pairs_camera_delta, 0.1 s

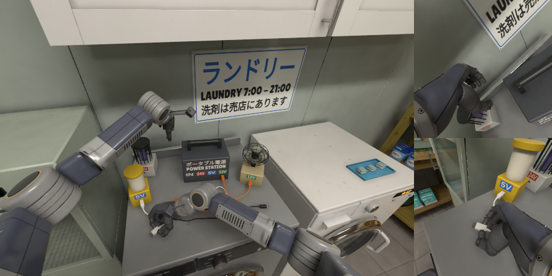R -174 322 616, -33 93 16, -77 -37 53, 4, tips 18 33 106, 18 59 108, 6 44 70, -10 40 62, -21 40 56. L -148 -21 724, -5 70 71, 6 71 -70, 44, tips 15 -17 125, 21 -77 125, 4 -76 126, -12 -77 121, -28 -79 109. Base. Camera 1463, 0 -82 -57

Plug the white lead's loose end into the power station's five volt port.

R: position x=+1 y=+3 z=+1 rotation rx=-0.4 ry=+0.1 rz=-0.1 grip=-4 thumb thumb_x=+2 thumb_y=+18 thumb_z=-10 index index_x=+4 index_y=-18 index_z=-11 middle middle_x=+0 middle_y=+0 middle_z=-3 ring ring_x=+0 ring_y=+0 ring_z=-3 little little_x=+0 little_y=+0 little_z=-1 | L: position x=+0 y=+0 z=+0 grip=-1 thumb thumb_x=+0 thumb_y=+0 thumb_z=+0 index index_x=+0 index_y=+0 index_z=+0 middle middle_x=+0 middle_y=+0 middle_z=+0 ring ring_x=+0 ring_y=+0 ring_z=+0 little little_x=+0 little_y=+0 little_z=+0 | base forward=+0 left=+0 turn_left=+0.0
